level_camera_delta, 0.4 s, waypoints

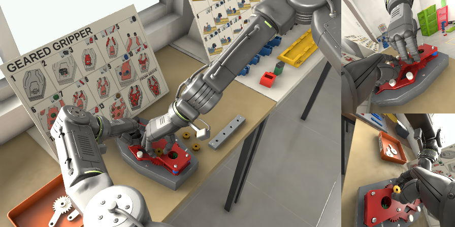R -19 626 467, 1 100 0, -99 1 -12, 15, tips 12 26 104, 20 53 105, 5 54 105, -8 34 48, -18 35 43. L -76 647 499, 36 93 -5, -69 22 -69, 0, tips 27 -65 79, 24 -92 103, 4 -33 54, -8 -31 50, -19 -31 46. Base. Camera 701, 1 72 69, 100 -1 0

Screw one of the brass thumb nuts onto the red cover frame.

R498500501501605500485t506514496i499493498m500493498r499501499l500500500 L499504499499500502500t500500500i498509503m500500500r500500499l501500500 B500500500
